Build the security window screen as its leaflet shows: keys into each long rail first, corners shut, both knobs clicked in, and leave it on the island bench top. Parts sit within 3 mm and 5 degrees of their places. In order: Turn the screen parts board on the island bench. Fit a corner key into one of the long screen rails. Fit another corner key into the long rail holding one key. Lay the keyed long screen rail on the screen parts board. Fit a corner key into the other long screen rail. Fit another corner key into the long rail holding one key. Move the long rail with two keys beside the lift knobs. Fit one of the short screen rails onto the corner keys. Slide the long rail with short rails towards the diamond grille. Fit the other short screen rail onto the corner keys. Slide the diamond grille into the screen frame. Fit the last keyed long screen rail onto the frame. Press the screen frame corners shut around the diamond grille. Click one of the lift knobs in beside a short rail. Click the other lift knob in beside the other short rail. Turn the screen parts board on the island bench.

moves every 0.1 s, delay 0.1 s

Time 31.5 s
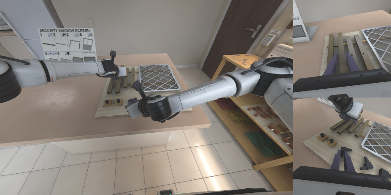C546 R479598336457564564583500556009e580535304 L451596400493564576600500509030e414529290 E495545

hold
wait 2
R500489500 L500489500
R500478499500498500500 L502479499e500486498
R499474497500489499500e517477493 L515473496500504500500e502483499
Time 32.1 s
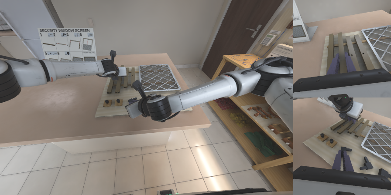C546 R479596336457564564583500556009e580534304 L451594400493564576600500509023e414528290 E495545

R498475494499479500500e529475488 L530475494500508500500e505485499
R498481493499474500500e532479485 L541483493500510500500
R499488492500473500500e527480485 L546492492500511500500
R499493493500475501500e517477487 L544497491500511500500
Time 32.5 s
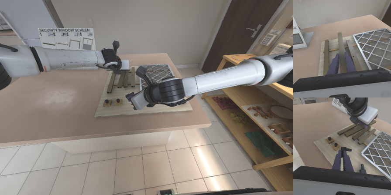C546 R479585334442565550565500576009e590524300 L463584398501564577600500499023e416521290 E495545

R500494494499477501500e508473489 L539497492500511500500
R501495498500481500500e502479493 L534497493500509500500
R502495505501485500500e503496497 L528498494500507499500
R502496507500488500500e505514501 L524498495500507499500
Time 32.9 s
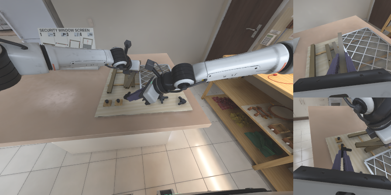C546 R479583332429564527536500593009e595514295 L480582394512564575599501484023e421520291 E495545

R502498509500493501500e505517502 L519499496500505500500
R502499509 L515498497500504500500
R502500505 L508499498
hold
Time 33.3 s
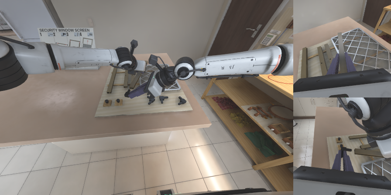C546 R480582336425564519525500597009e597519296 L489582393519564574597500475023e424520292 E495545

hold
hold
hold
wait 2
R501499503500499500500
